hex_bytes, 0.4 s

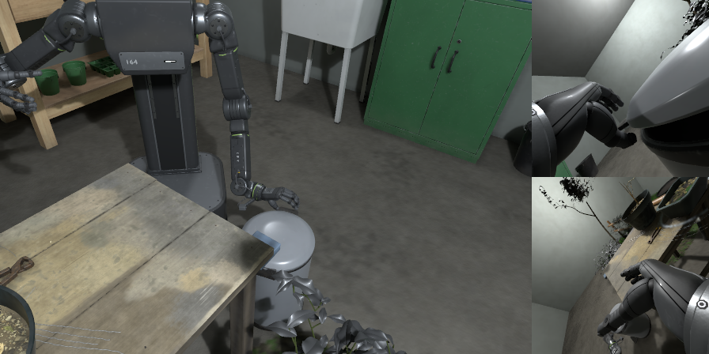R -536 411 838, 97 9 21, 18 29 -94, 81, tips 13 -10 103, 18 89 104, 3 90 105, -11 90 102, -24 88 86. L 129 913 973, 75 58 -32, -51 82 26, 50, tips 12 -8 104, 18 -71 105, 3 -71 105, -10 -71 103, -24 -73 91. Camera 1292, 3 62 79, 100 -5 0

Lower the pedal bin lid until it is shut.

8008008008008008000008008008008008008008008008008008008008008008007FE84A8357F68287CE6558067ED812800800800800800800800800800800800800
